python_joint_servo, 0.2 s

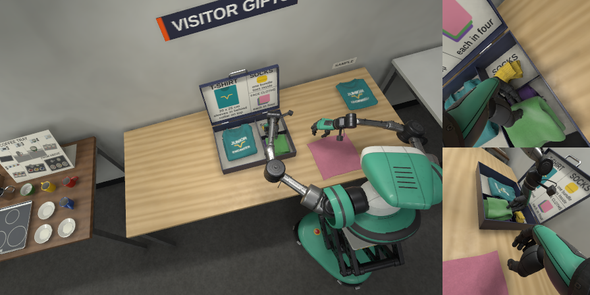R joints 88 26 -67 107 64 -71 26, 505 75 939, 5 7 -100, 63 77 9, 29, tips 15 25 124, 21 68 125, 4 69 125, -12 69 121, -28 70 109. L joints 112 46 -101 69 95 -81 25, 605 297 876, -50 -2 -87, -86 -3 50, 15, tips 13 -32 124, 22 -60 126, 4 -64 126, -13 -63 122, -29 -65 110. Torso joints 167. Base. Camera -147 583 2270, 48 4 -87, -21 -96 -16
right.servo_j([1.545, 0.455, -1.167, 1.872, 1.114, -1.244, 0.461])
right.gripper.move(0.029)
right.move_thumb(0.015, 0.025, 0.124)
right.move_index(0.021, 0.068, 0.125)
right.move_middle(0.004, 0.069, 0.125)
right.move_ring(-0.012, 0.069, 0.121)
right.move_little(-0.028, 0.070, 0.109)
left.servo_j([1.954, 0.802, -1.766, 1.203, 1.655, -1.421, 0.434])
left.gripper.move(0.015)
left.move_thumb(0.013, -0.032, 0.124)
left.move_index(0.022, -0.060, 0.126)
left.move_middle(0.004, -0.064, 0.126)
left.move_ring(-0.013, -0.063, 0.122)
left.move_little(-0.029, -0.065, 0.110)
torso.move(0.167)
base.move(0.000, 0.000, 0.000)

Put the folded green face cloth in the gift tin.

right.move_index(0.021, 0.069, 0.125)
right.move_middle(0.004, 0.070, 0.124)
right.move_ring(-0.013, 0.068, 0.121)
left.servo_j([1.957, 0.809, -1.765, 1.216, 1.649, -1.415, 0.440])
left.gripper.move(0.034)
left.move_thumb(0.016, -0.022, 0.124)
left.move_index(0.020, -0.073, 0.125)
left.move_middle(0.004, -0.070, 0.125)
left.move_ring(-0.012, -0.070, 0.122)
left.move_little(-0.028, -0.071, 0.109)
